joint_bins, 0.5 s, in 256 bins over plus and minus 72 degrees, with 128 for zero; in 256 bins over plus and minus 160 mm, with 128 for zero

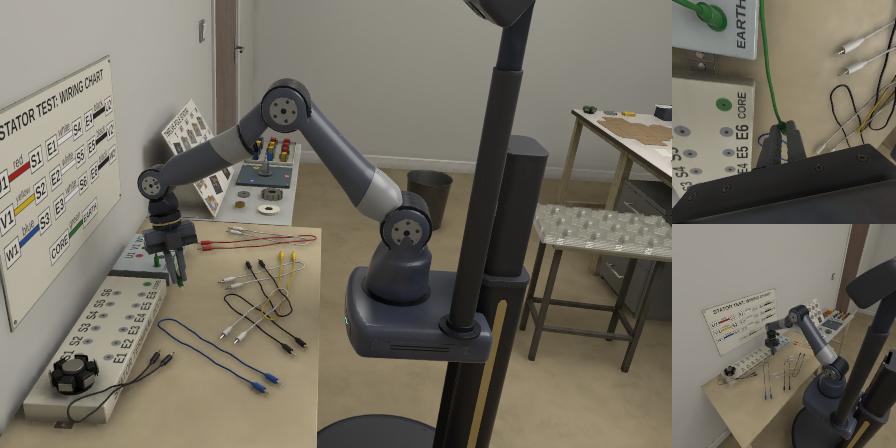R joints 3 53 66 9 73 58, 566 10 75, -20 16 -97, -89 -45 11, 11. Torso joints 508. Base. Camera 274 1225 794, -4 -91 -42, -100 2 7

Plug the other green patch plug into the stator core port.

97 112 151 58 106 180 1 128 128 128 128
